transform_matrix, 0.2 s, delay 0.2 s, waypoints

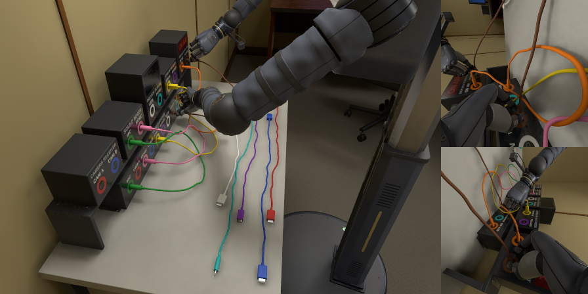R 670 -225 167, 77 11 -62, -14 99 0, 0, tips 16 37 125, 18 57 126, 7 45 63, -10 43 56, -22 42 51. L 621 -10 53, 79 14 -59, -18 98 0, 0, tips 20 -37 125, 16 -56 126, 7 -45 63, -10 -43 56, -22 -41 51. Base. Camera 90 866 673, 30 -73 -61, -92 -38 0
right matrix: -0.617 -0.143 0.774 0.670 -0.088 0.990 0.113 -0.225 -0.782 0.001 -0.623 0.167; gripper: 0.000; thumb: 0.016 0.037 0.125; index: 0.018 0.057 0.126; middle: 0.007 0.045 0.063; ring: -0.010 0.043 0.056; little: -0.022 0.042 0.051
left matrix: -0.583 -0.181 0.792 0.621 -0.108 0.984 0.145 -0.010 -0.805 -0.001 -0.593 0.053; gripper: 0.000; thumb: 0.020 -0.037 0.125; index: 0.016 -0.056 0.126; middle: 0.007 -0.045 0.063; ring: -0.010 -0.043 0.056; little: -0.022 -0.041 0.051
base: 0.000 0.000 0.000

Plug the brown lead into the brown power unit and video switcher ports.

right matrix: -0.618 -0.137 0.774 0.676 -0.091 0.991 0.103 -0.223 -0.781 -0.007 -0.625 0.167; thumb: 0.018 0.059 0.117; index: 0.019 0.035 0.117; middle: 0.006 0.045 0.063; little: -0.022 0.042 0.050
left matrix: -0.590 -0.181 0.787 0.629 -0.037 0.980 0.197 -0.005 -0.806 0.087 -0.585 0.051; thumb: 0.019 -0.067 0.111; index: 0.022 -0.025 0.110; ring: -0.010 -0.043 0.057; little: -0.022 -0.042 0.052
